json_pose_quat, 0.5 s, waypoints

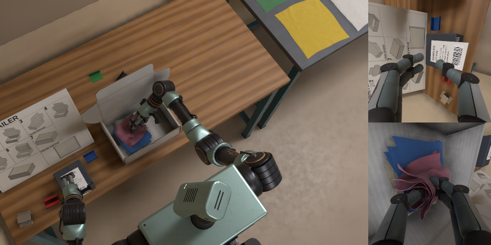R 564 -57 852, -8 67 -74, -4 74 67, 0, tips 0 -6 146, 12 7 147, -12 6 148. L 450 271 977, 64 -15 -76, -76 1 -65, 22, tips 0 21 145, 12 -19 147, -12 -19 146. Base. Camera -24 190 2476, 28 -25 -93, -55 -84 6
{"right": {"position": [0.564, -0.057, 0.852], "rotation": [0.030, 0.033, -0.932, -0.359], "gripper": 0.000, "thumb": [0.000, -0.006, 0.146], "index": [0.012, 0.007, 0.147], "middle": [-0.012, 0.006, 0.148]}, "left": {"position": [0.450, 0.271, 0.977], "rotation": [0.194, -0.642, 0.682, -0.290], "gripper": 0.022, "thumb": [0.000, 0.021, 0.145], "index": [0.012, -0.019, 0.147], "middle": [-0.012, -0.019, 0.146]}, "base": [0.000, 0.000, 0.000]}

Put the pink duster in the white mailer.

{"right": {"position": [0.564, -0.055, 0.855], "rotation": [0.030, 0.034, -0.932, -0.359], "gripper": 0.028, "thumb": [0.000, -0.025, 0.145], "index": [0.012, 0.023, 0.146], "middle": [-0.012, 0.024, 0.147]}, "left": {"gripper": 0.023}}
